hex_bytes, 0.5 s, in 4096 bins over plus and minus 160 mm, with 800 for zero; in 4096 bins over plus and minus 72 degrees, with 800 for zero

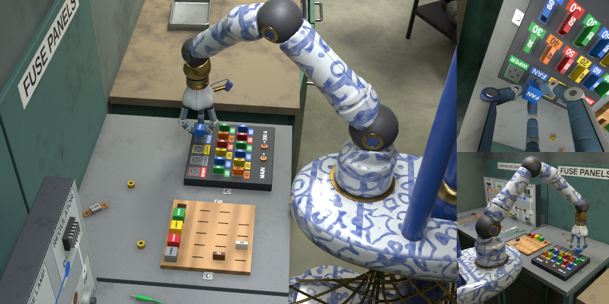R -67 1142 1348, 2 100 -1, -9 -1 -100, 25, tips 0 -19 145, 19 10 146, -19 10 146. Base. Camera 1212, 1 68 74, 100 -1 0

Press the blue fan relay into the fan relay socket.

80A80B86080E7CE7E7ED7800800800800800800800800800800800800
